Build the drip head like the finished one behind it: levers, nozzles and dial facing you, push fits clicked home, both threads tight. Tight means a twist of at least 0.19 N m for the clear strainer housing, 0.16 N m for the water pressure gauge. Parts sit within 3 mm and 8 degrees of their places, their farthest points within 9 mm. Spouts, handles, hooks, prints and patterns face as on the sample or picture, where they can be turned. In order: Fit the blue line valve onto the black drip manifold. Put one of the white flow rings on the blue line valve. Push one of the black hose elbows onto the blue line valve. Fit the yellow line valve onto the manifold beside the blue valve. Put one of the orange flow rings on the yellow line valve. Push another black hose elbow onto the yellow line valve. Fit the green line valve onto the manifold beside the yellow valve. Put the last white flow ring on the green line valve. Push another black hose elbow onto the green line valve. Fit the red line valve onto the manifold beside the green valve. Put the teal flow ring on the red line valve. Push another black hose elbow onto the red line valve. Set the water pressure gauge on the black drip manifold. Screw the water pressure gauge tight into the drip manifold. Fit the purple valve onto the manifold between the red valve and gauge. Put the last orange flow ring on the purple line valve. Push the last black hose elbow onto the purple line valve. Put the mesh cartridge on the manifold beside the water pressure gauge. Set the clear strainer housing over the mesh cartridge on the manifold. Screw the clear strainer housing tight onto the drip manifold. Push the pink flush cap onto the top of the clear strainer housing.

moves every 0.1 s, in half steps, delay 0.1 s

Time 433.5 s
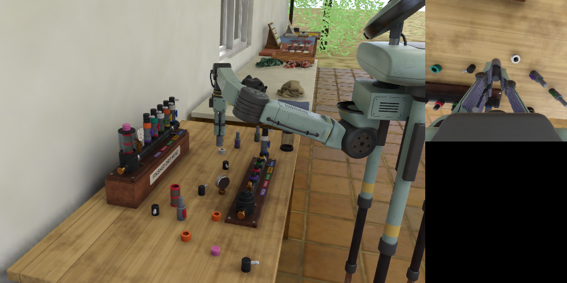C522 R514632615499600500523500597013e532580525

R555480461500540500500
R556482460500540500500
R556482460499540498500
R556482460499540498500
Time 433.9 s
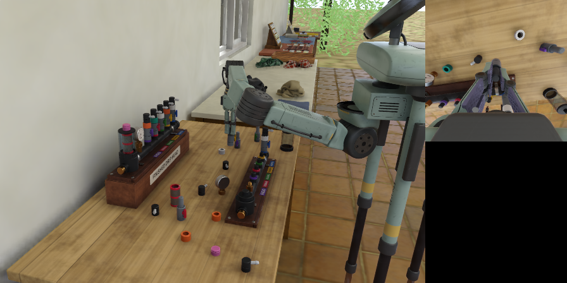C522 R526628607499600501550500587013e534579516

R555484461499538498500
R555484461497538499500
R555484461497538499500
R555486461499538498500
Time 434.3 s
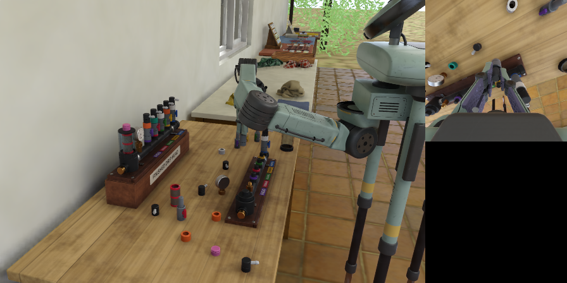C522 R537624598499600500572501570013e536579508

R556490459499540498500
R553494462499538498500
R546502468499532498500
R536508476499526498500
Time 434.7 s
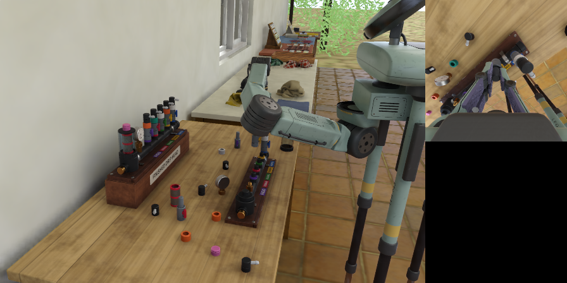C522 R549622590499600500588500547013e537582502

R521510487
R507508496500506500500e503498495
R502506499
R500502500500500500500
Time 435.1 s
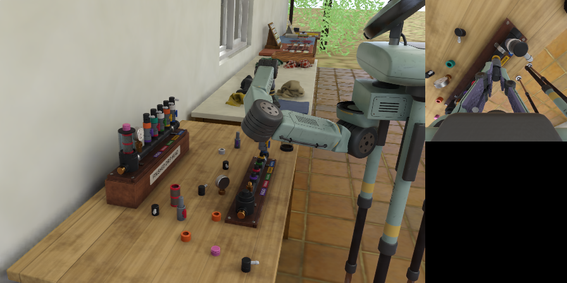C522 R552624587500600500592500539013e537583500

hold
hold
R500508500500498500500
R500518500500496500500
